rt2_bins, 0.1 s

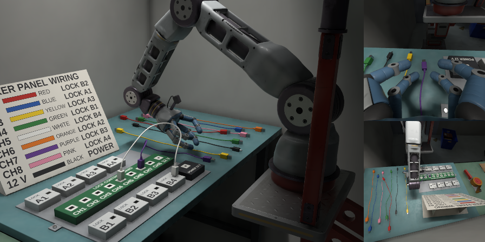R 670 -105 55, -86 -6 -50, -7 100 0, 47, tips 18 -31 131, 18 32 130, -18 20 146, -18 -19 146. Base. Camera 50 986 533, 50 -81 -31, -85 -53 1

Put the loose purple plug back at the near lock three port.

0 123 127 126 128 128 132 160 128 128 128 128 128 128 128 128 128 128 128 128 128 128 128
